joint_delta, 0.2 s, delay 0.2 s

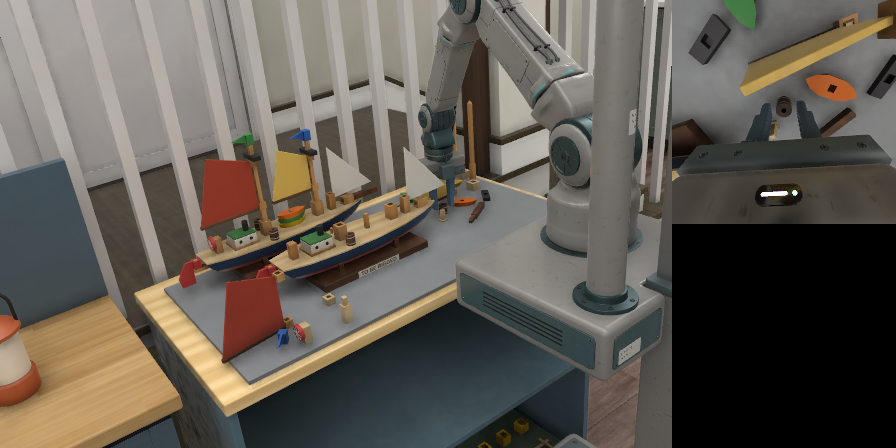R joints 11 48 -2 102 2 30 2, 565 -108 39, 0 0 -100, -27 -96 0, 33. Torso joints 569. Base. Camera -566 868 703, 78 -46 -42, -55 -82 -13

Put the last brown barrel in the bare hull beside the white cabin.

R501513501498501488499500 B500500500
